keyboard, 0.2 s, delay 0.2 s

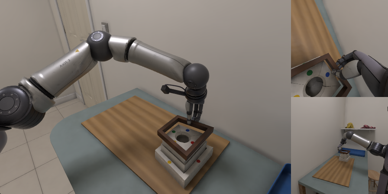R 137 387 485, -11 97 -20, 44 23 87, 9, tips 13 28 104, 18 50 105, 3 49 105, -10 46 102. Base. Camera 531, -3 50 86, 100 5 0

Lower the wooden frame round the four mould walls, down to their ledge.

> f4 x9
